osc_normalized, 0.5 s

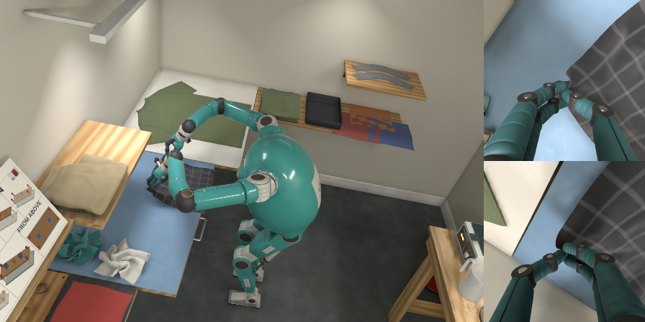R 579 -120 885, 45 1 -89, -64 70 -31, 0, tips 0 -6 143, 12 6 145, -12 7 146. L 581 135 889, 46 0 -89, -63 -70 -33, 0, tips 0 3 144, 12 -4 146, -12 4 143. Base. Camera 124 1560 2351, 3 -77 -64, -98 -14 13

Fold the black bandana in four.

[0.144, -0.010, 0.080, -0.002, -0.182, -0.002, 1.00, 0.000, 0.000, 0.000, 0.000, 0.000, 0.000, 0.000, 0.000, 0.000, 0.143, 0.009, 0.074, -0.009, -0.176, 0.000, 1.00, 0.000, 0.000, 0.000, 0.000, 0.000, 0.000, 0.000, 0.000, 0.000, 0.000, 0.000, 0.000]
